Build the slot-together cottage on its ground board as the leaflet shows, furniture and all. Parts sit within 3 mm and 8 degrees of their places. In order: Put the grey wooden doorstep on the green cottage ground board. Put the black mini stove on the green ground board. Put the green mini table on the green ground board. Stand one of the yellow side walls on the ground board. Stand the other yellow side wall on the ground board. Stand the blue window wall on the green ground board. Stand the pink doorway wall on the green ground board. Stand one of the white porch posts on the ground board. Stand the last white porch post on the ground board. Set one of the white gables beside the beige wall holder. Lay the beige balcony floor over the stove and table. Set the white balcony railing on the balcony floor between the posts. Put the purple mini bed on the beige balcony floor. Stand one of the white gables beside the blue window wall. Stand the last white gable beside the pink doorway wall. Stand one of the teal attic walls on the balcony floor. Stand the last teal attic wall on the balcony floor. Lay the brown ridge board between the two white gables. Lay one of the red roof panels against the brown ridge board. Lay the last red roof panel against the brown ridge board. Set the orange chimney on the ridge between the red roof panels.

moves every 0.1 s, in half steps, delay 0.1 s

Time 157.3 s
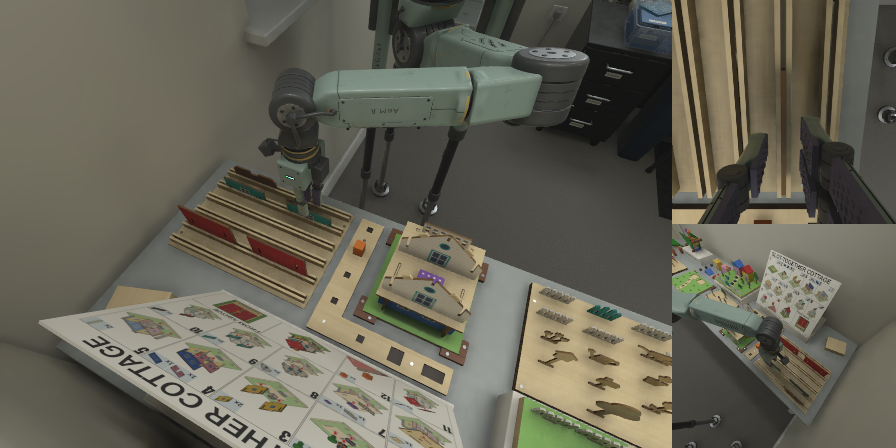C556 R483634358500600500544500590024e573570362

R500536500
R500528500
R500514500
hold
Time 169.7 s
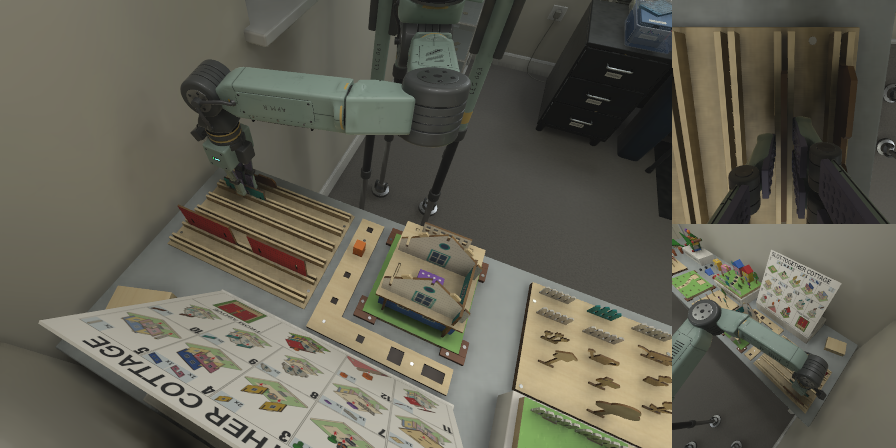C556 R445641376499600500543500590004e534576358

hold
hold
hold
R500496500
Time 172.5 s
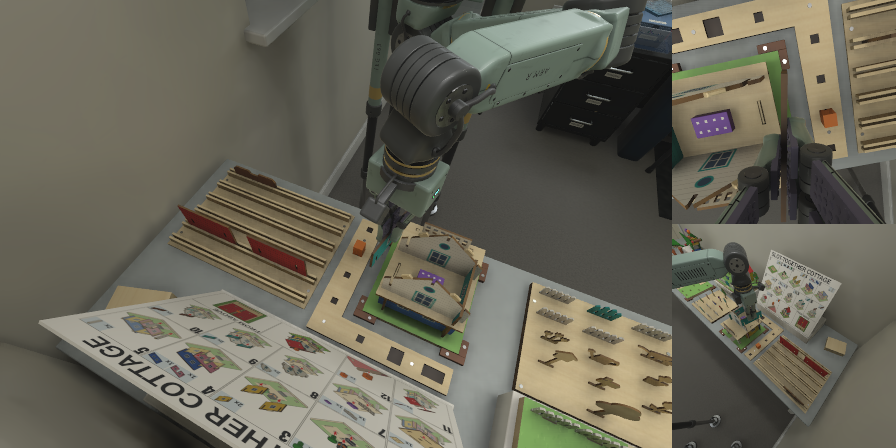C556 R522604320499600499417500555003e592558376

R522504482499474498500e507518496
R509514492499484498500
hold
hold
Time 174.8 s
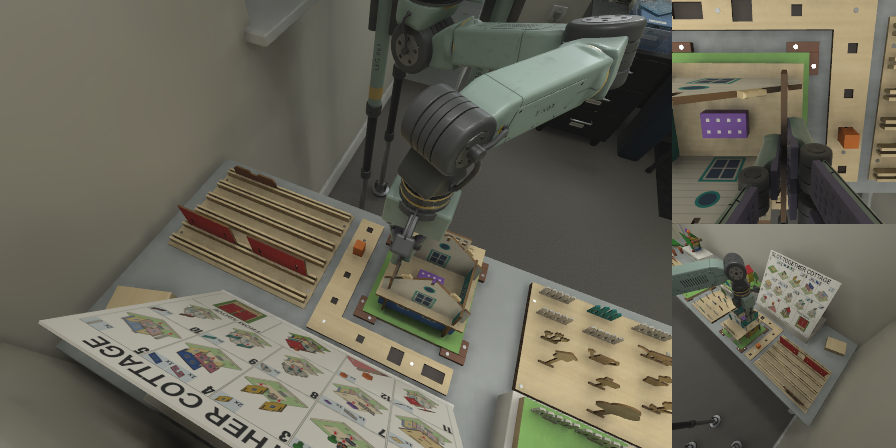C556 R525614318499600500410500544003e595565375

R500512500
R498514501
R498518501
R499520498
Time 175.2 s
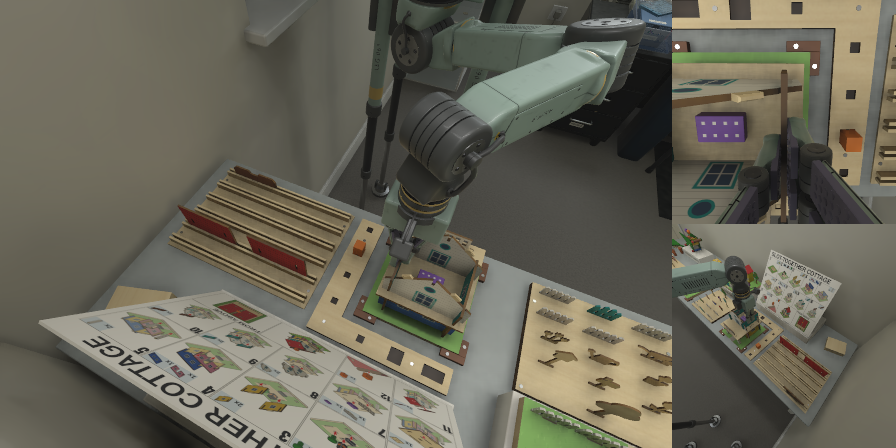C556 R525617318499600500410500544003e596566375

R499518498
R500516500
R500514503
R500508500
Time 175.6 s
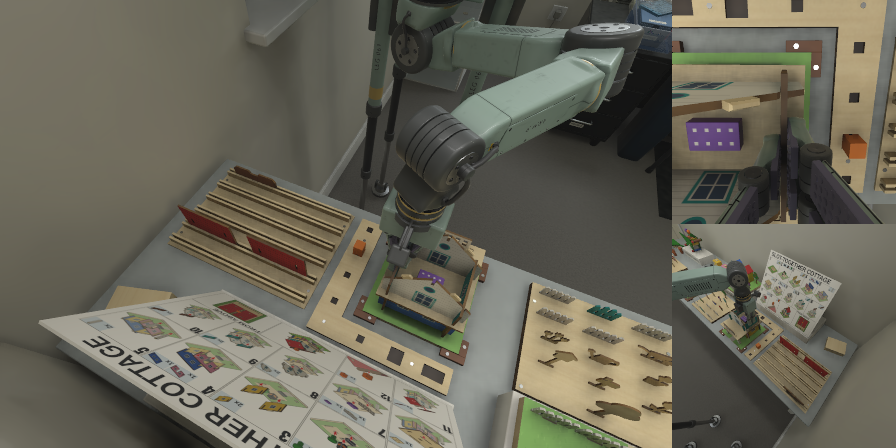C556 R525621318499600500410500544003e596568374

hold
hold
hold
R500504500500500500518
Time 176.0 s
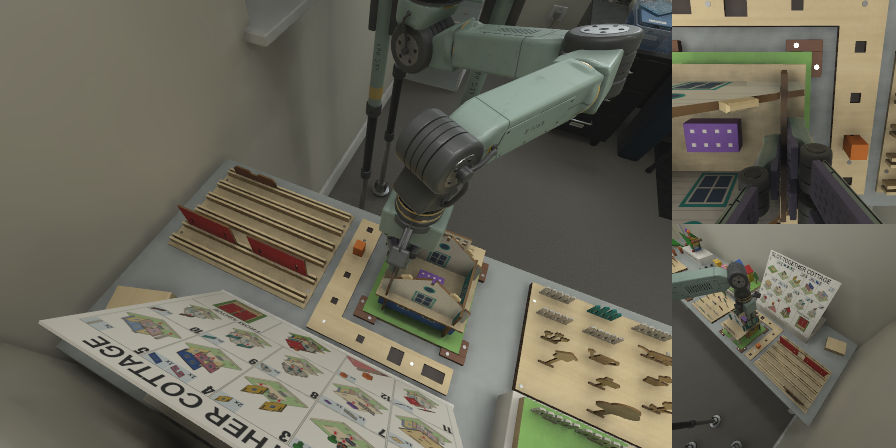C556 R525621318499600500410500544003e596568374

hold
R500502500
hold
hold
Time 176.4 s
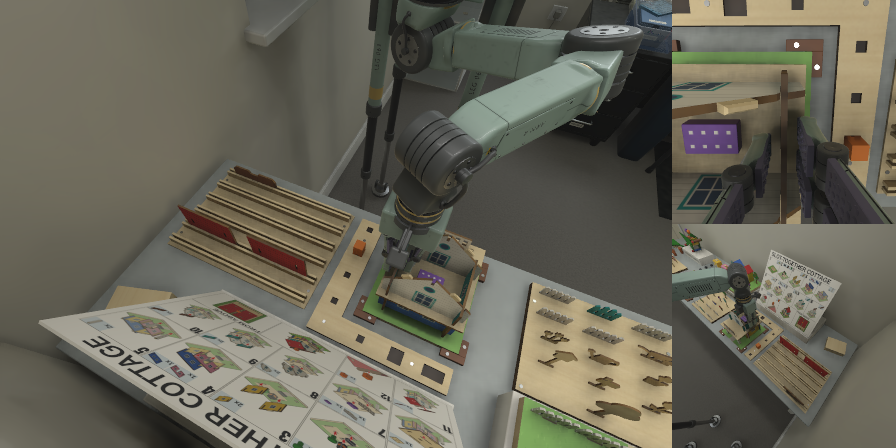C556 R525622318500600500410500544024e596568374

hold
R500490500
R500472500
R497458503500506500500
R494458508500516500500
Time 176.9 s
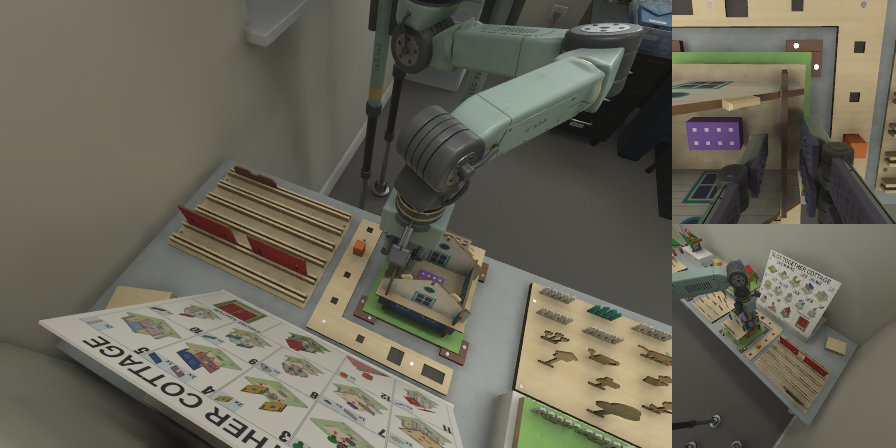C556 R525618318499600500410500544024e596566375

R483468517500526500500
R469478531502534499500
R453490547502540499500
R443502557500540500500
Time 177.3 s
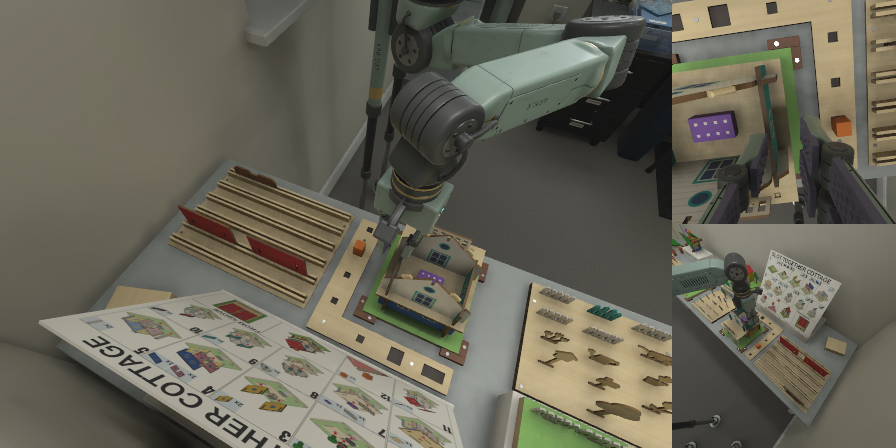C556 R520612323500600500421500561024e593564374

R437510562500540500500
R430514569500540500500
R425518570500540500500
R422520572501540502500
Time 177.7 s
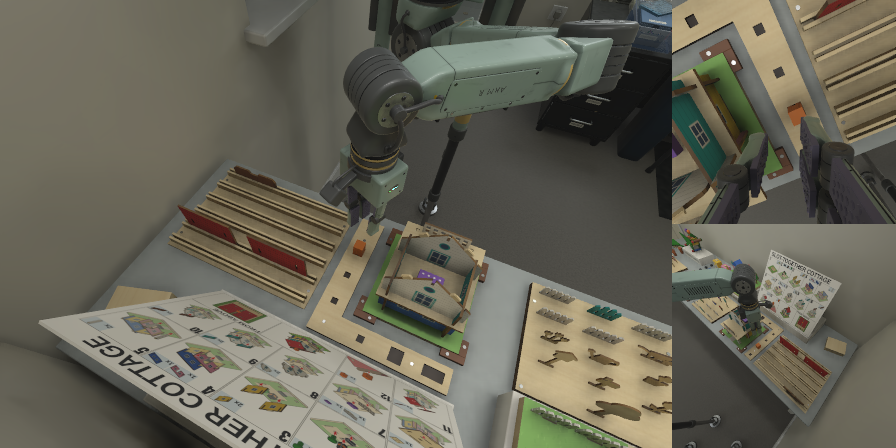C556 R507614337500600499442500582024e588565371

R421522573503540500500
R421524573502538499500
R419526572500538500500
R415526573501540502500
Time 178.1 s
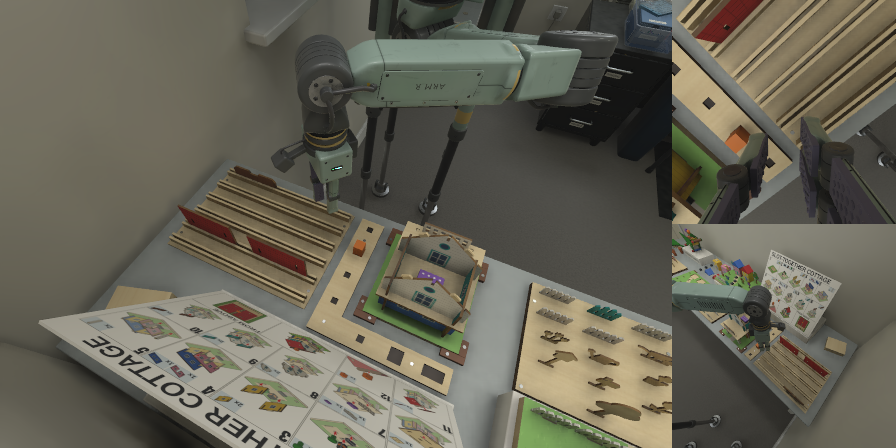C556 R490619352501600500467500594024e577566365

R412526573501540502500
R412528573501540502500
R414528571500540500500
R415526567500540500500
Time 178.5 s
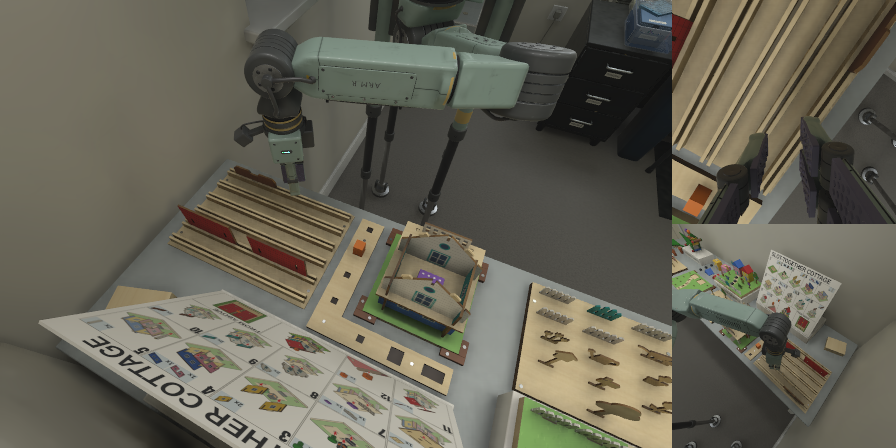C556 R472624367500600500496500600024e559568360

R419522565501540502500
R423520564501540502500
R433518558501540502500
R447518546500538500500
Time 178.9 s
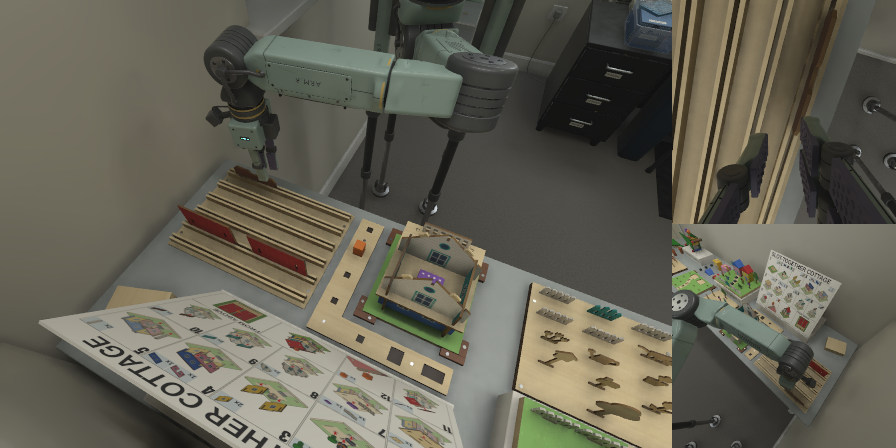C556 R455629380501600500525500597024e541571359

R466520531500532500500
R483524517501520502500
R497520503501508502500
R502510499
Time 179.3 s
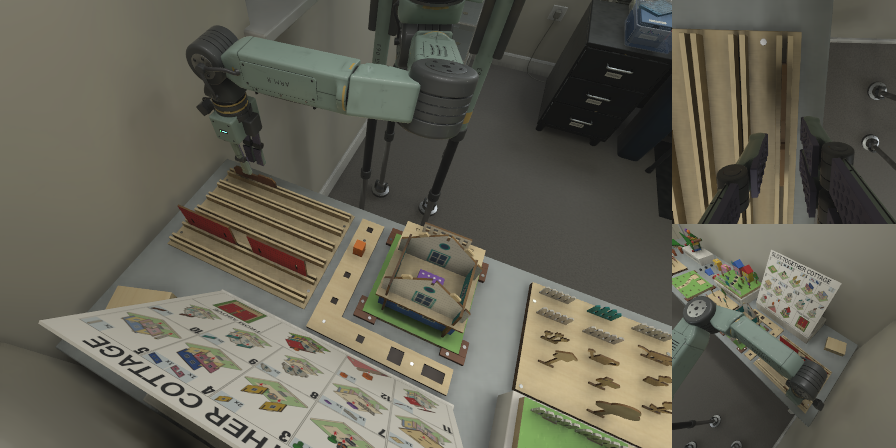C556 R449633386501600501543499590024e535574358

hold
R501500502
hold
R500506500498500501500
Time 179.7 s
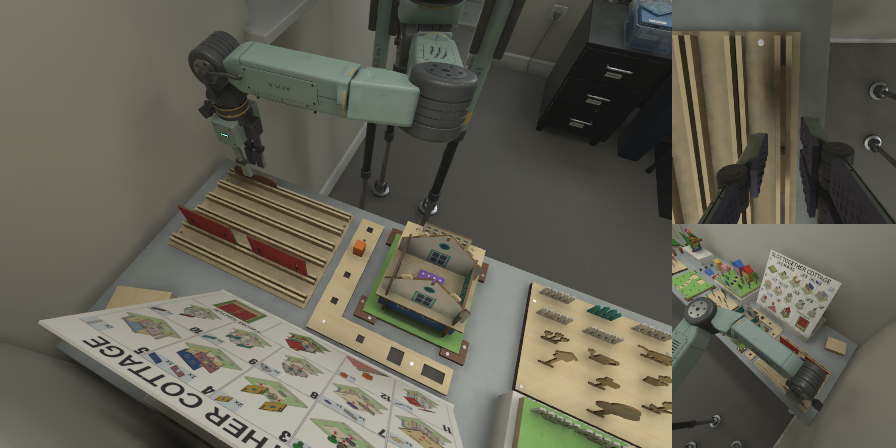C556 R449634386501600501543499590024e535574358

R499514498
R502524499498500501500
R500532500
R500530500
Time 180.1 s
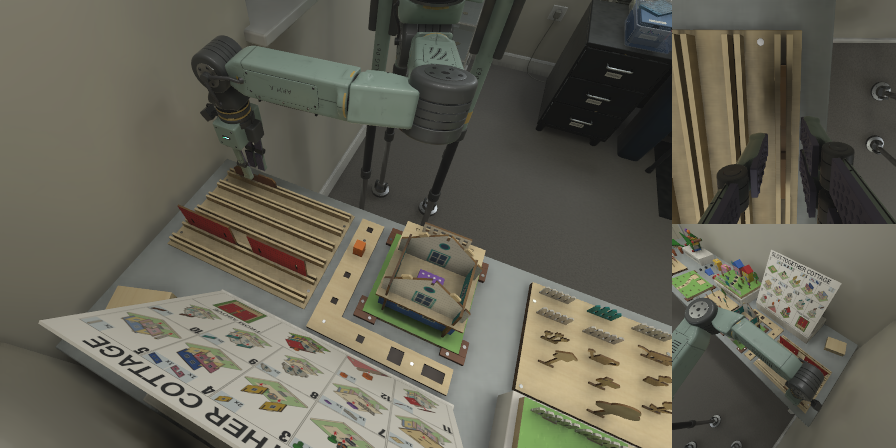C556 R450638386500600500543500590024e536576358

R500524500
R499514498
R500506500
hold
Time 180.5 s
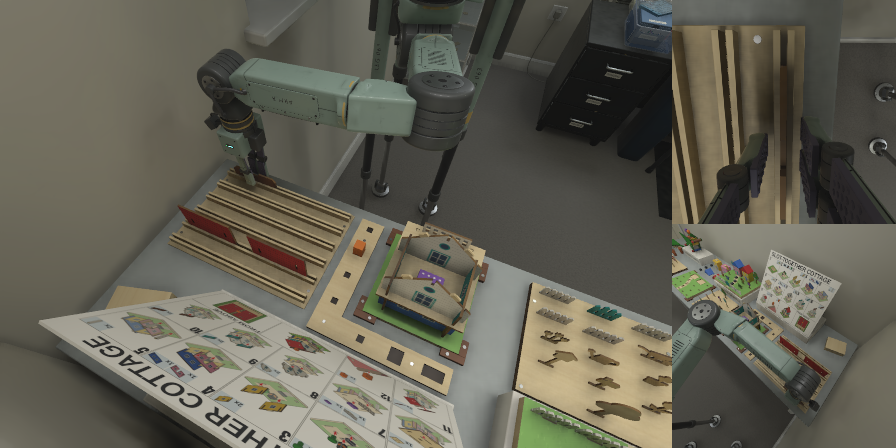C556 R449642385500600499543501590024e535577358

hold
hold
R500500500500500500476
hold
hold
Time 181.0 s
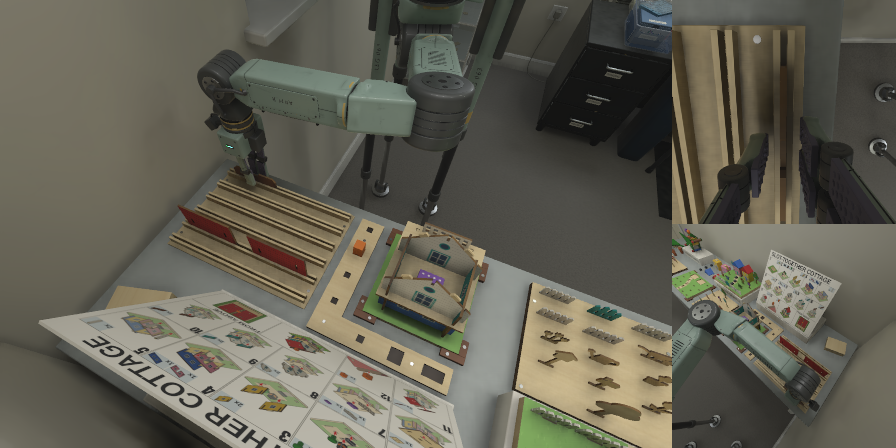C556 R449642386500600499543501590018e535577358

hold
hold
hold
hold
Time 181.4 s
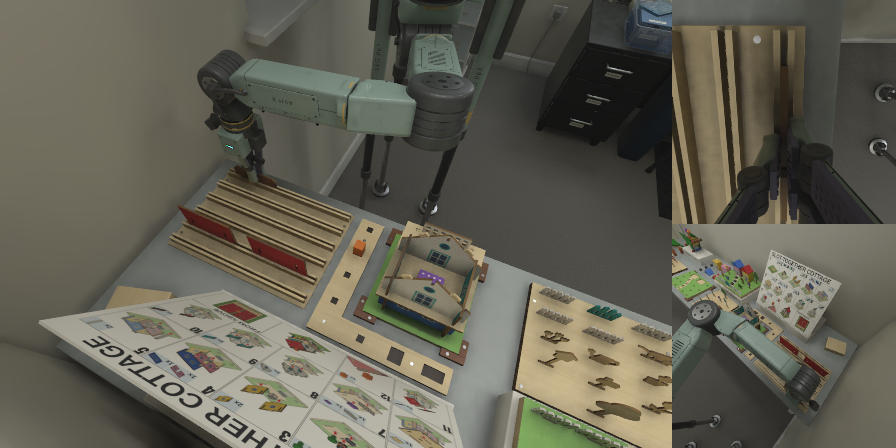C556 R449642386500600499543501590003e535577358

hold
hold
hold
R500490500
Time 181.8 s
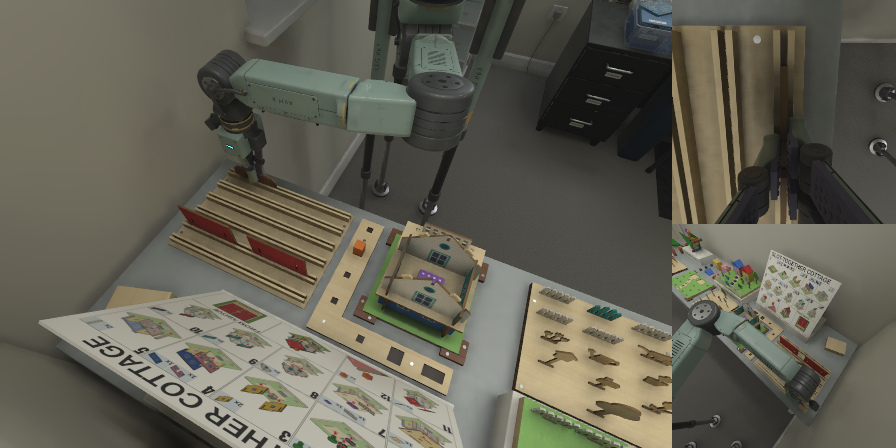C556 R449642386500600499543501590003e535577358

R500474500e503496500
R506458495500494500500
R517450489500482500500
R536448475500472500500
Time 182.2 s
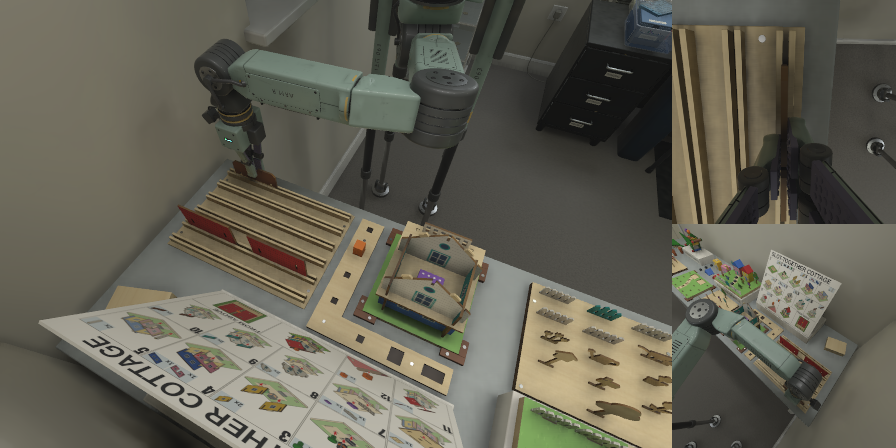C556 R451635384500600499538501592003e538574358

R558456460500466500500
R575464446500464500500
R581470441500464500500
R581470435500464500500
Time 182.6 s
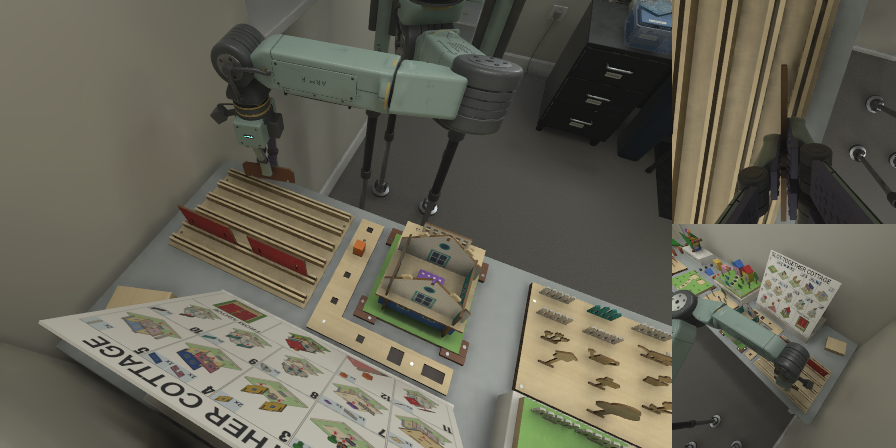C556 R465626375499600499514501599003e554570359

R582468433502464499500
R577466434500464497500
R576464432499462498500
R574462436499462498500
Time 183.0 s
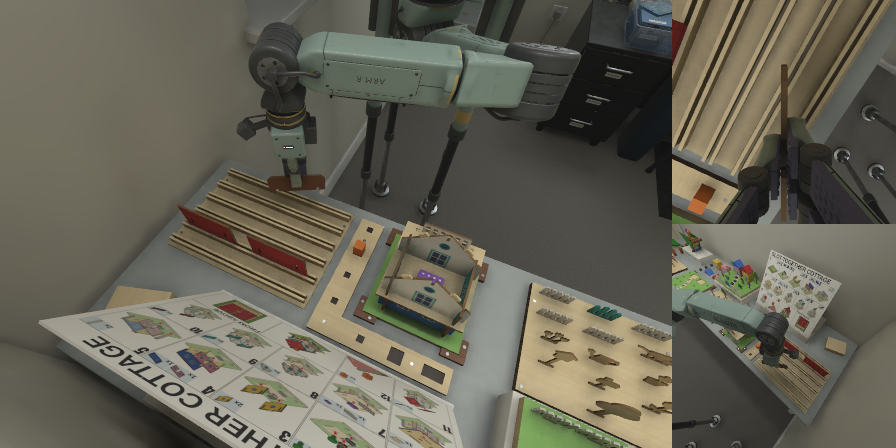C556 R481619361499600499487501599003e572567363

R577458439500462500500
R577456442500464500500
R581454444500462500500
R581456441500462497500
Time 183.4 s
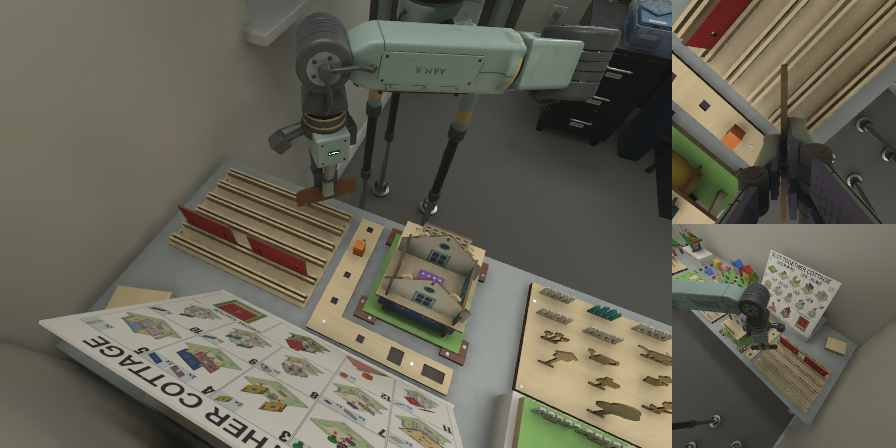C556 R498610348499600499461500592003e585563370

R581458441500462497500
R578462438499464498500
R579464432499462498500
R578468431500462500500
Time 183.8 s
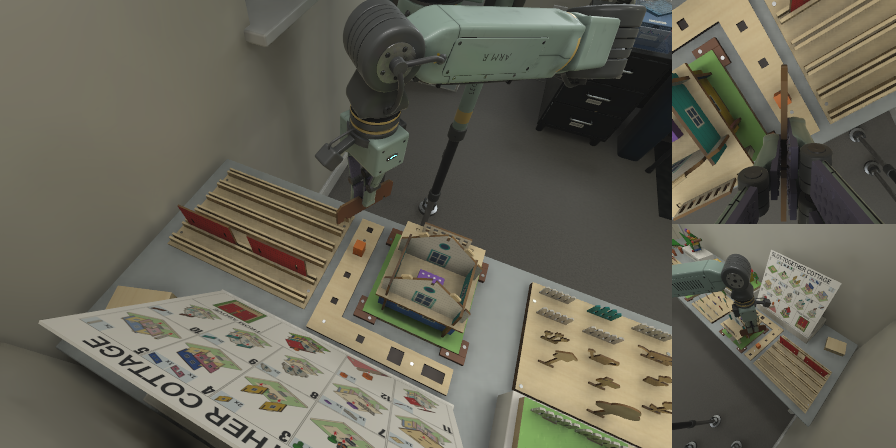C556 R514602335500600500438500578003e593560376

R575470428500462500500
R574474429499464498500
R572474427499464498500
R563480435499466498500
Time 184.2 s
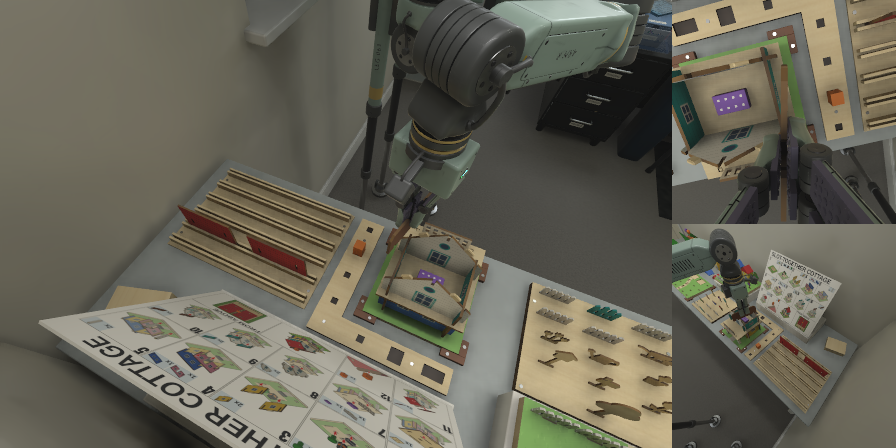C556 R530596320500600500419500559003e595558378

R552486444499470498500
R537496459499478498500
R518508480499488498500
R503512495
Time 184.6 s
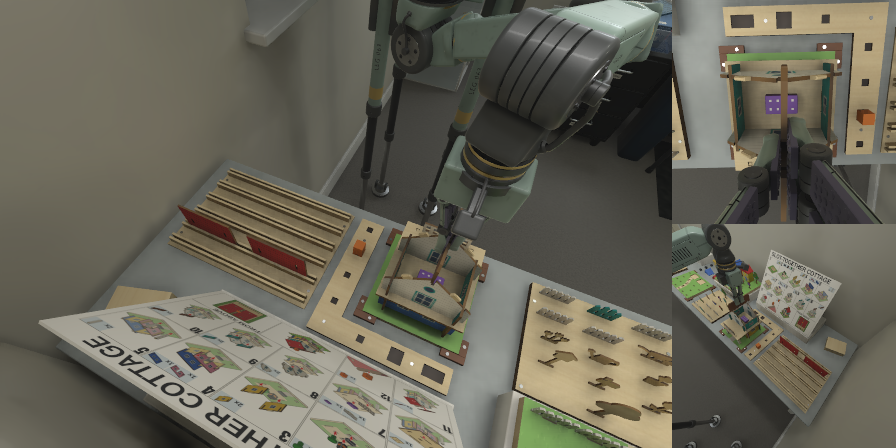C556 R538595312500600500410500545003e595558378

R499508498
R499502498498500501500
hold
hold
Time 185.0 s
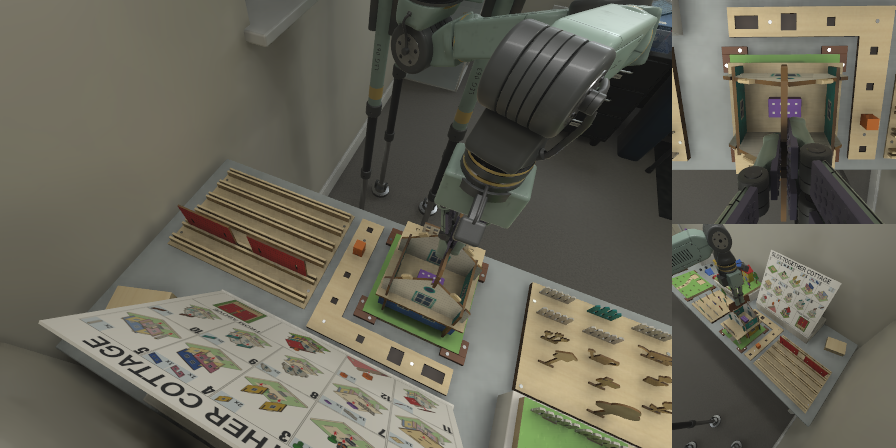C556 R538596312500600499410501544003e595558378

R498506501
R497512503501498502500
R500514503
R501512502
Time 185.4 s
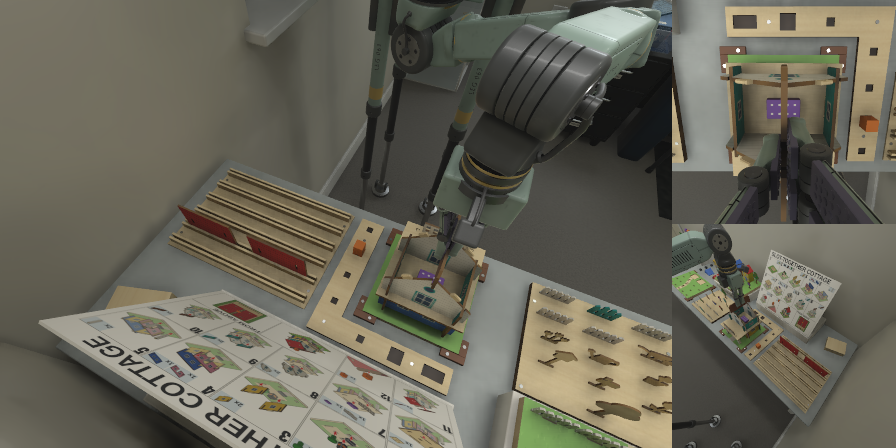C556 R538598312500600499410500543003e596559378

R500512500
R500512500
R500510500
R500508500
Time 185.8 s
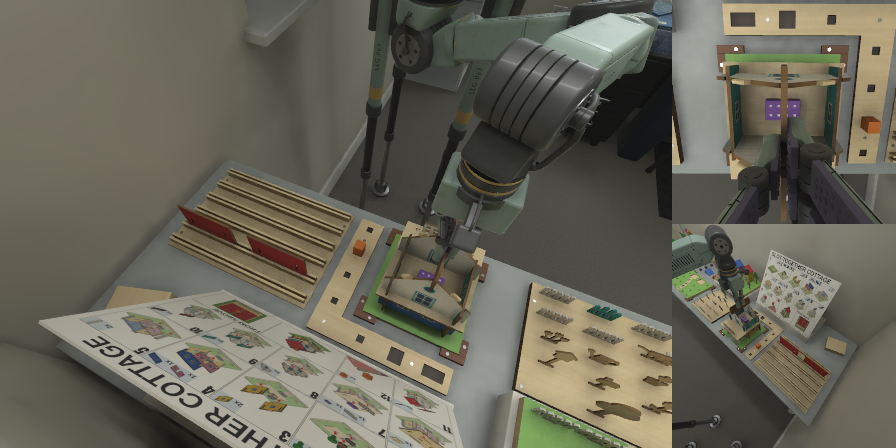C556 R538600312500600500410500543003e596560378

R500508500
R500508500
R500510500
R500510500
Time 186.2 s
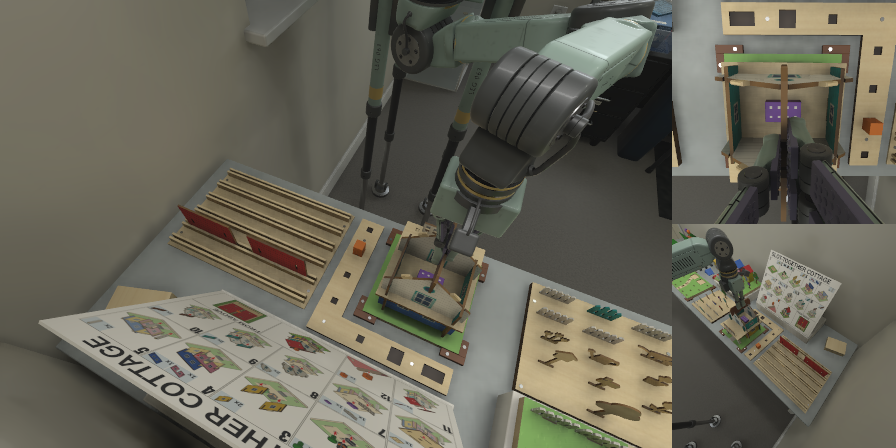C556 R538602312500600500410500543003e597561378

R500510500
R500510500
hold
hold
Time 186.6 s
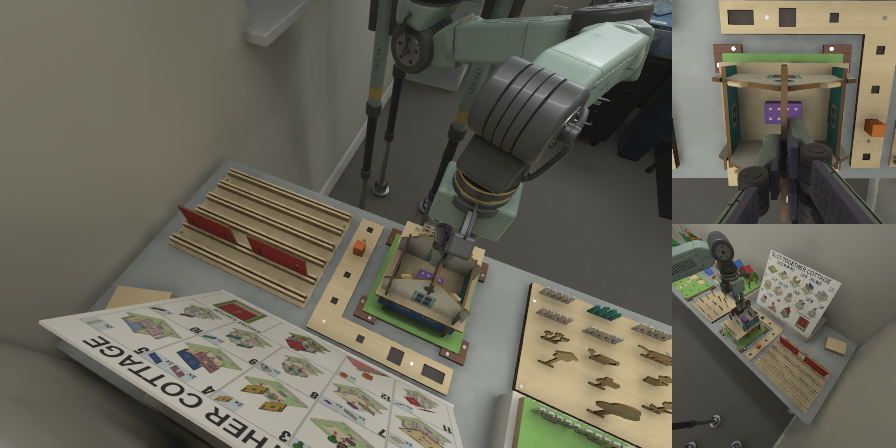C556 R538603312500600500410500543003e597562378

hold
R500504500500500500514
hold
hold
hold
